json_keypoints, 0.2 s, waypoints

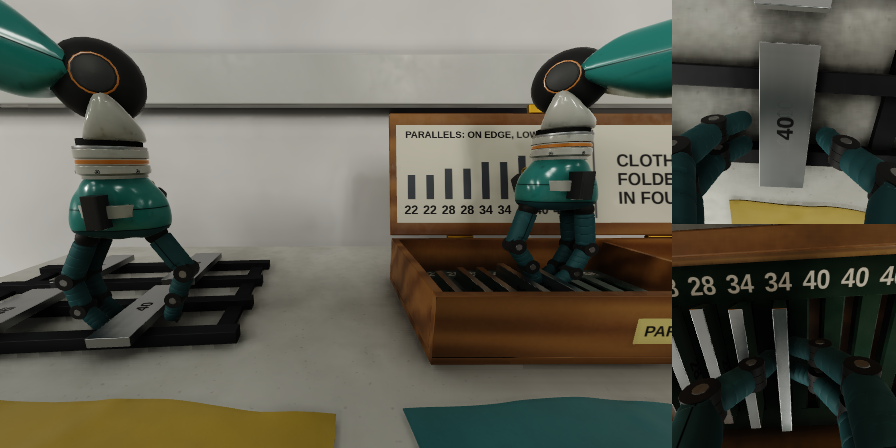R 542 -274 43, -4 0 -100, 0 -100 0, 3, tips 0 -11 145, 12 9 146, -12 9 146. L 483 220 25, 1 0 -100, 8 -100 0, 53, tips 0 35 145, 12 -34 146, -12 -34 147. Base. Head 0 12. Camera 198 0 185, 98 0 -21, 0 -100 0
{"right": {"points": [547.1, -273.3, 163.2, 542.2, -262.1, 43.3, 542.4, -285.5, 43.4], "thumb": [0.0, -11.5, 144.7], "index": [11.5, 9.0, 146.2], "middle": [-11.5, 9.0, 146.4]}, "left": {"points": [482.0, 220.3, 145.2, 485.9, 184.1, 25.2, 480.2, 256.5, 25.2], "thumb": [0.0, 35.5, 145.1], "index": [11.5, -34.3, 146.2], "middle": [-11.5, -34.3, 146.6]}, "base": [0.0, 0.0, 0.000], "head": [-0.001, 0.211]}

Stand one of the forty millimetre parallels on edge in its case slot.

{"right": {"points": [547.0, -273.2, 164.5, 542.0, -263.7, 44.6, 542.1, -283.7, 44.7], "thumb": [0.0, -12.5, 144.7], "index": [11.5, 8.0, 146.2], "middle": [-11.5, 8.0, 146.4]}, "left": {"points": [481.7, 220.5, 145.1, 484.8, 194.3, 25.2, 480.7, 246.5, 25.1], "thumb": [0.0, 23.5, 145.1], "index": [11.5, -22.3, 146.2], "middle": [-11.5, -22.3, 146.6]}, "base": [0.0, -0.1, 0.000], "head": [0.002, 0.212]}
